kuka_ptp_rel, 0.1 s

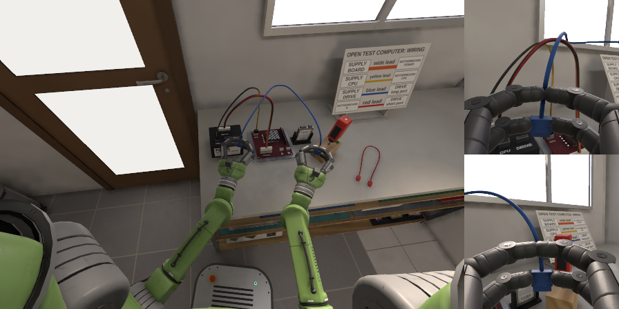R joints -8 -34 24 104 62 36 5, 525 -257 1070, 90 -36 23, -37 -93 -1, 0, tips 19 -9 129, 18 0 130, -18 17 130, -18 -18 130. L joints -33 -22 14 107 76 26 -3, 537 19 1070, 97 -17 19, -17 -98 0, 0, tips 18 9 131, 18 -5 132, -18 -18 130, -18 18 130. Torso joints 752. Base. Camera 103 7 1589, 58 5 -81, 9 -100 0

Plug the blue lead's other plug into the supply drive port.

R: GRIP(0.1)
SET_base({forward 0.7, left -4.6, turn_left 0.43})
